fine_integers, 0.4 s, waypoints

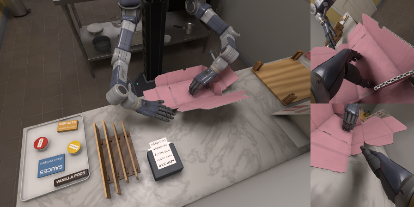R 653 -267 859, 5 14 -99, 32 93 15, 29, tips 61 101 75, 26 140 101, 5 149 107, -17 140 103, -39 122 87. L 559 45 835, 15 -1 -99, 2 100 -1, 92, tips 14 7 124, 20 -101 126, 4 -101 125, -13 -100 122, -28 -100 105. Base. Camera 1029 -407 1567, -52 20 -83, 33 94 3
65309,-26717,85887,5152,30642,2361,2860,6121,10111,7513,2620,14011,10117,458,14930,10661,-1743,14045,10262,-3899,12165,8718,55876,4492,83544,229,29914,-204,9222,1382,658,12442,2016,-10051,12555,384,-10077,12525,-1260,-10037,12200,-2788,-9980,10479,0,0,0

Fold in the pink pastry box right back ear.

65449,-26832,85846,5028,30696,2355,5,3458,8039,9464,2894,11140,12064,530,3934,6865,-1000,3656,6818,-2305,3757,7036,55880,4633,81941,303,30034,33,7697,1539,-234,12616,2150,-9869,12636,416,-9886,12550,-1254,-9987,12190,-2772,-9983,10466,-12,-23,5
